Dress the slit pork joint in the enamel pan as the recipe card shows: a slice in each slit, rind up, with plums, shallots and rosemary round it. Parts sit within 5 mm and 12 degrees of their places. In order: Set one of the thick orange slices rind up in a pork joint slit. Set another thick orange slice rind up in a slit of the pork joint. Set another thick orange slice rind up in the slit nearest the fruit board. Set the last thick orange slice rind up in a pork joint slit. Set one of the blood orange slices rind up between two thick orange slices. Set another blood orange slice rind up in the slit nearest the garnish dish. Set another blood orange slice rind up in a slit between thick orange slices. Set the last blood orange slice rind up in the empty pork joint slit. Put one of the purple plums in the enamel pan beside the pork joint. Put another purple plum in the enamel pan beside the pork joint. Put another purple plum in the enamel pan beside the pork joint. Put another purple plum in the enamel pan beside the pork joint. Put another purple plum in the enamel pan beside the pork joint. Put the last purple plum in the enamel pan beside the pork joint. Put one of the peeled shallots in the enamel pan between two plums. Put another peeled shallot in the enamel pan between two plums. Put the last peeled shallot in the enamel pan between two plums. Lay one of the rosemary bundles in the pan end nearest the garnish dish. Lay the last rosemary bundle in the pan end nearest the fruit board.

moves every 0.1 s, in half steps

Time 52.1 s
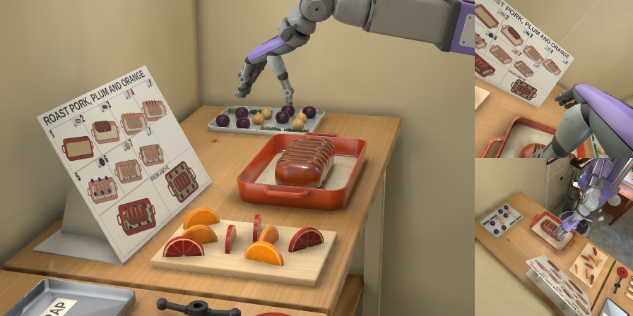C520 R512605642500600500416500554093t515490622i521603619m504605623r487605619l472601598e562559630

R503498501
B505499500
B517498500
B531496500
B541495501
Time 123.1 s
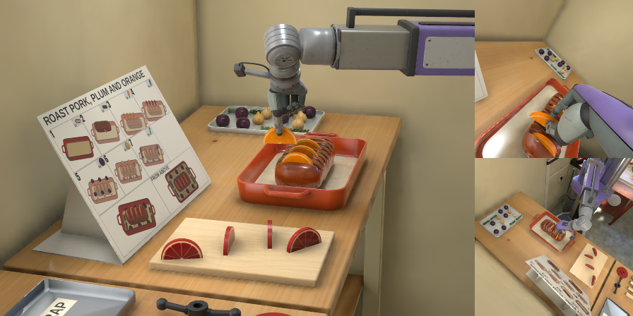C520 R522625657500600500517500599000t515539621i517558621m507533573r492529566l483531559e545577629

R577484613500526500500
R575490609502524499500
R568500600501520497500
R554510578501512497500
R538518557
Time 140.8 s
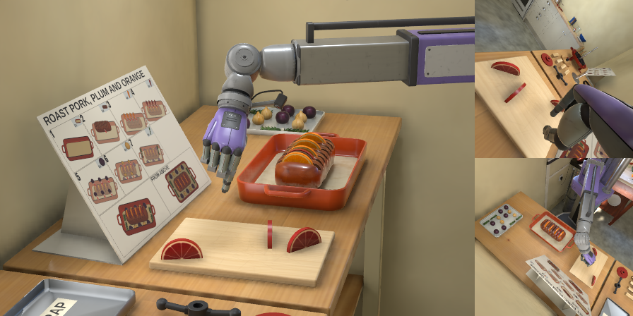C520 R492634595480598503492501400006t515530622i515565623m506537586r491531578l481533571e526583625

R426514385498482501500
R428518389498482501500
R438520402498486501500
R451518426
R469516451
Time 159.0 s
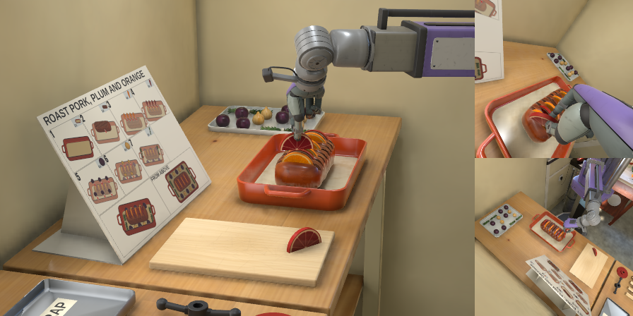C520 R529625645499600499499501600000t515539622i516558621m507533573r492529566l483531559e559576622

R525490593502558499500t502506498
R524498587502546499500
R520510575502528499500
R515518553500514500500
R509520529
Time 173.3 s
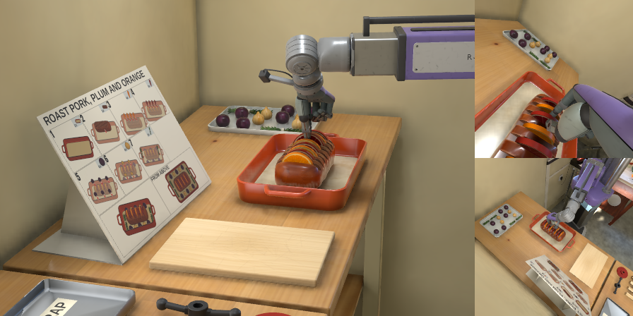C520 R537637677500600498534502594000t516542622i516561622m507533574r492529566l483530558e557585649

hold
hold
hold
R502500504t500505498i500497499m500500499r500500499
Rt501500500i500499500m500500501r500500501l500500501
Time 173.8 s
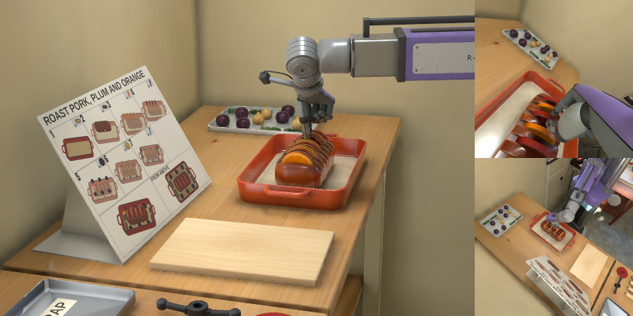C520 R538637677500600498534502594000t516542621i516561622m507533574r492529566l483530558e557586649

R503500505t500499500i501500500m500500501r499500500l500500499
R503500505t500499500i500501500m500499500r500500499l501500500
R504500507t500499500m500500499r500500499l501500500
R505496504t500499500
R504492503t500495500i499504501m500500501r500500501l500500501
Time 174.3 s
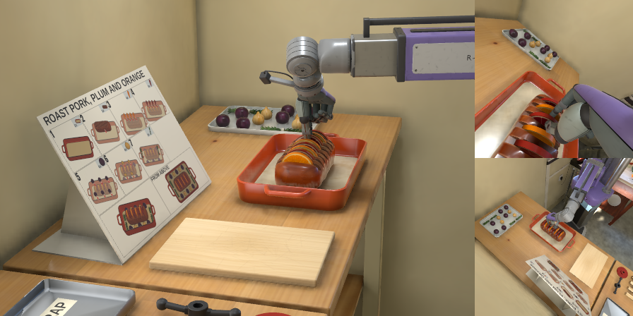C520 R538637678500600498534502594000t516539622i516563622m507533574r492529566l483530558e557586650

R503486501t499487500i499508501m500501503r499501506l500500506
R501476502t499486500i499511501m500502508r499501507l500500505
R502464504i499511500m500502506r499501506l500502509
R502456504i499510500m499502508r500502506
R503456501i500502500r500501503l500501505
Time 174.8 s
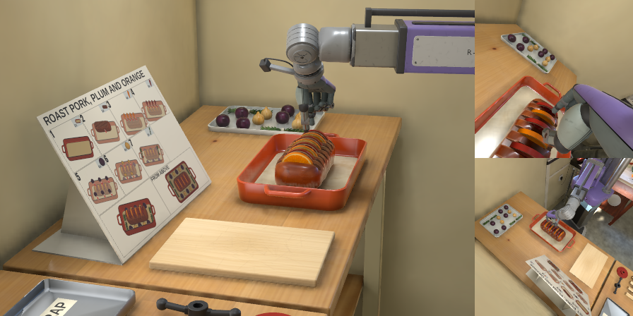C520 R538630678499600498534502594015t515525622i515575623m506535583r491531576l483532567e557581650

R502470499i500497500m499501505r500501503l500500503
Ri500495500m500501502l500501502
Ri500496500m500501502l500501502
Rl500501502
hold
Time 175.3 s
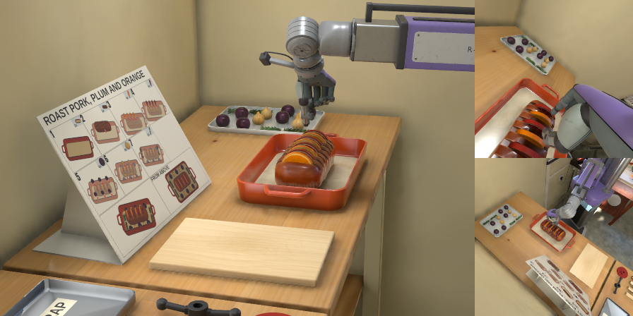C520 R538627678500600498534502594014t515525622i515570623m506537587r491531579l482532570e557578650

Ri500501500
Rt500492502i501510500m499504507
Rt500480502i503520499m499521526
Rt500471500i505526497m498552535
Rt501477499i505522496m501559526
Rt501483498i506515497m501546510
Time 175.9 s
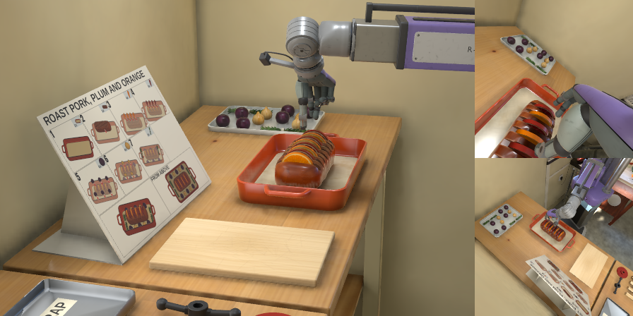C520 R538627678500600498534502594065t515502624i519593622m505570620r491531579l482532570e557578650

Rm502523500
Rt500496499m501509499
hold
R500498509t500503500i500497501m500496500
R499498523500498500500t500507500i500494502m500492500
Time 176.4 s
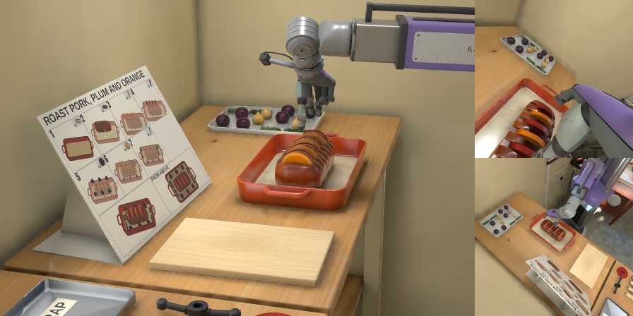C520 R538627679500600498534502594093t515491622i524603619m506604623r491531579l482532570e557578650

R497500549501494497500t500510500i500491503m500489500
R496504577500486496500t500511500i500490503m500489500
R495510605501476493500t500511500i500490502m500489500
R494514624501466490500t500511500i500489501m500489500
R494514633501460490500t500510500i500493501m500490500
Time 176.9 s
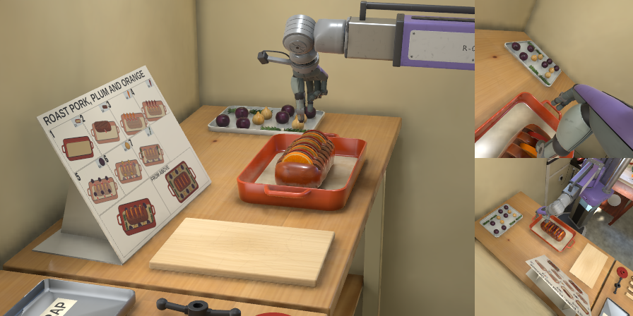C520 R536629699505600498519501598065t515507622i524588623m506587623r491531579l482532570e557579667

R496514636503458489500t500507500i500494500m500495500
R497514638503458489500t499505500i500495500m500497500
R496514636505458488500t499498500i500497500
R495514634506458490500t500499500i500498500
R495514634506458490500t500500499i500501500
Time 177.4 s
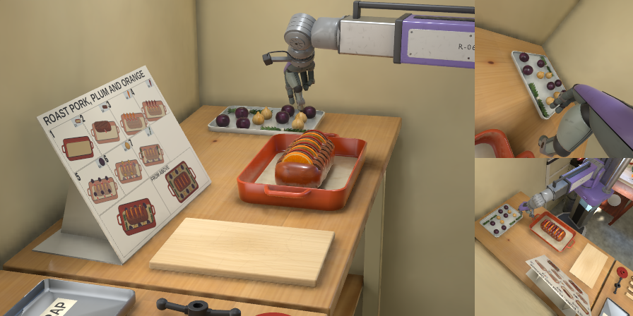C520 R535633730515599503487499599053t515513622i524581623m506581623r491531579l482532570e558583694

R495516634509458491500t500504500i500498500m500497500r500499498l500500499
R496516636509458491500t500501500i500500499m500499500r500500499l500500501
R496516636509458491500t500501500i500500499m500499500l500500501
R495514634510458493500i501500500m500501500
R497516629511462494500i500500501
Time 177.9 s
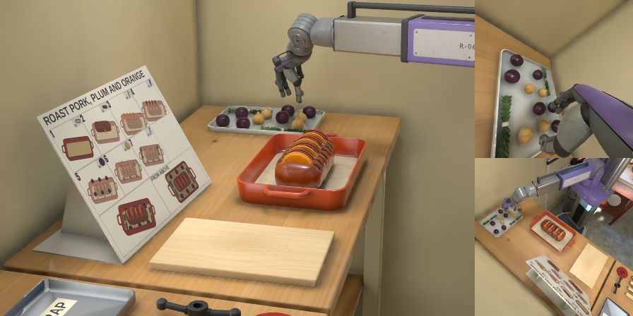C520 R534637767521597516450497586050t515515622i524581622m506579623r491532578l482532570e560588722

R499518624509466495500
R498520606507474496500
R498518581506484499500
R499516553
R500516530
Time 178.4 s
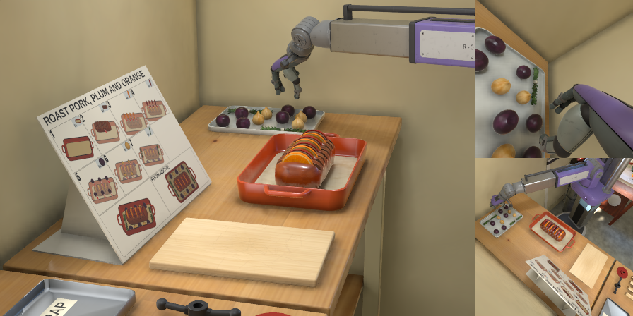C520 R533642792520595524434495575050t515515622i524580623m506580623r491532578l482532570e562593743

R500512513500498500500
R502506504
hold
hold
hold
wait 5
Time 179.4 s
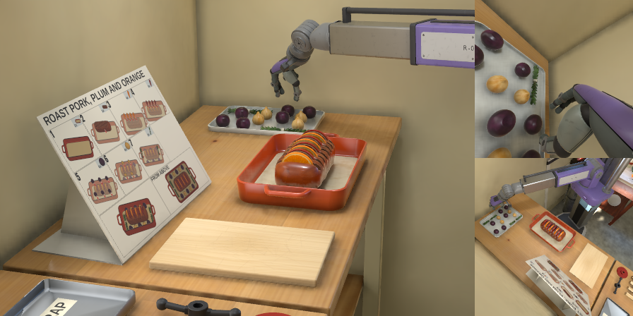C520 R533644793520595525433495574050t515515622i524580623m506580623r491532578l482532570e562595745

R498506492
R495516487
R496532488
R499542494
R501542497
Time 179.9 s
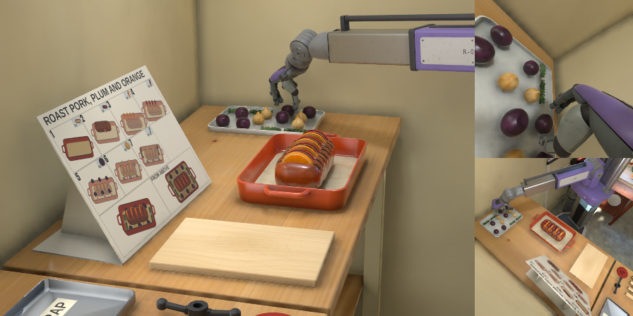C520 R532651791520595525433495574050t515515622i524580623m506580623r491532578l482532570e561600744

R502530499
R502516499
hold
hold
Rt500501500i500504500m500498500
Rt500504500i500500499m500495500
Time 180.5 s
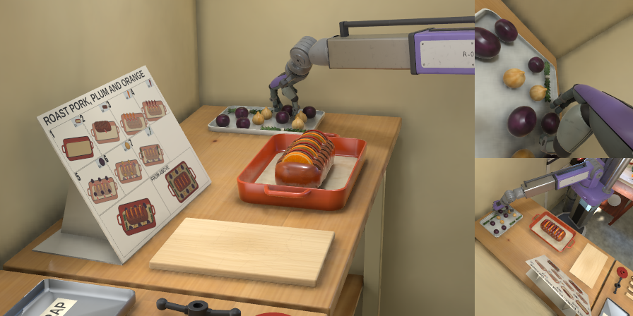C520 R532655791520595525433495574050t515515622i524582623m506579623r491532578l482532570e561604744

Ri500500499m500495500
Rm500495500
Rt500502500i500497500m500495500
Ri500493500m500495500
Rm500495500
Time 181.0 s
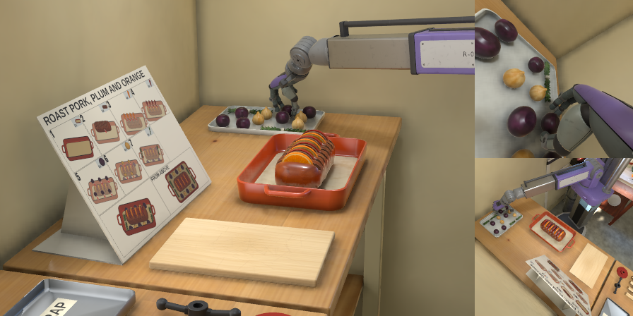C520 R532655791520595525433495574039t515519622i524577623m506571623r491532578l482532570e561604744

Rt500503500i500495500m500494500
Rt500499500i500497500m500499500
Ri500497501
Ri500497500m500501499
Ri500496500
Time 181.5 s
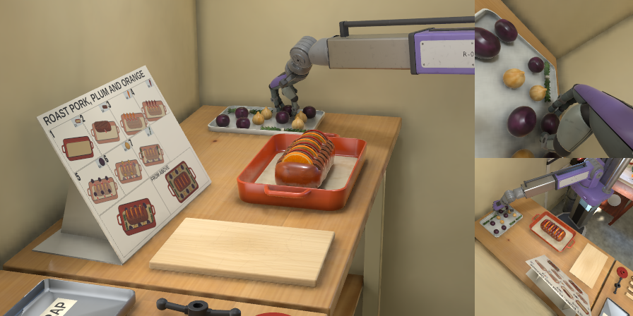C520 R532655791520595525433495574037t515518622i524571623m506570623r491532578l482532570e561604744

Ri500493500
Ri500495500
Ri500494500
Rt500506499i500497499m500498499
Rt500508499r500499496l501500497
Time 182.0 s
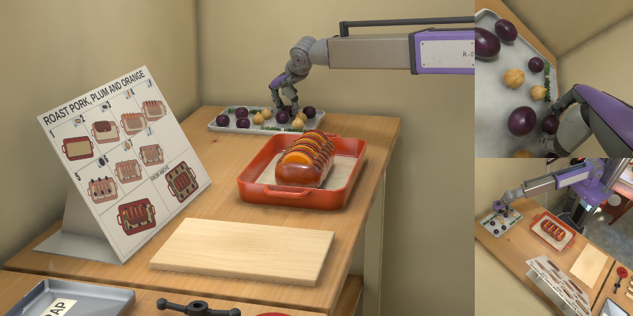C520 R532655791520595525433495574034t515518622i524566623m506569622r491532578l482532570e561604744

Rt501508499i499497499m500498500l501499496
Rm500498500r500499496
Ri499496499r500499496l501499497
Ri500495499r500499496
Rr500499496l501500498
R500488500r500499496l501500498
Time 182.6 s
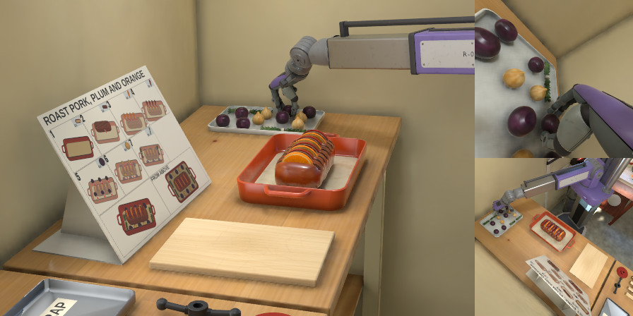C520 R532655791520595525433495574033t515520622i524566623m506569622r492530572l483531564e561604744

R497470499
R501450486r500500497
R510434460502502499500
R521434430502510499500
R530448400500522500500
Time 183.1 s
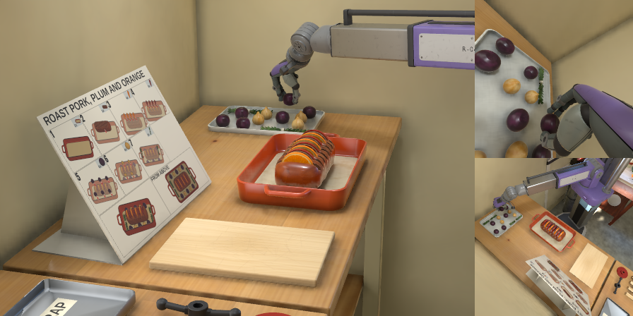C520 R533643784521595525435495576033t515520622i524566623m506569622r492529570l483531562e562594736

R536464378500532500500t501508498i499495499m500497499r500500498l501500500
R539478370500536500500t501509498r500500497l501500499
R539486370500538500500l501500498
R541490369499538498500i499494499r500500497
R541490369499538498500r499500497
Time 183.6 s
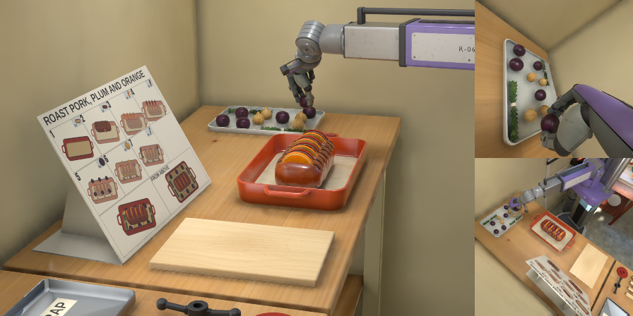C520 R542637753527595518460494592032t515520622i524566623m506568622r492529568l483531560e565589706

R539490370499538498500m500497499r499500497l501500499
R539490370497538499500
R539490370497538499500
R540492367497538499500
R538494368499538498500
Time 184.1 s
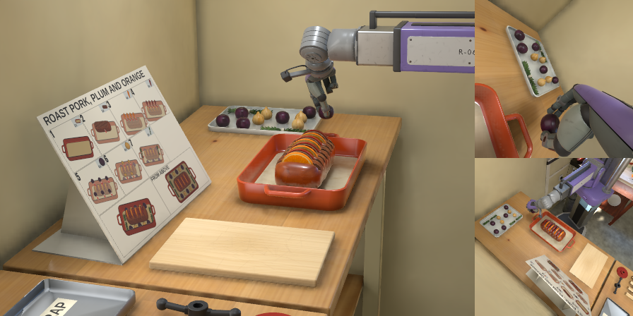C520 R551635723530595510488494599031t515520622i524566623m506568622r492529566l483530559e566587679

R538498373499536498500
R537504380499532498500
R533512398497524499500
R524522423497514499500
R515526453
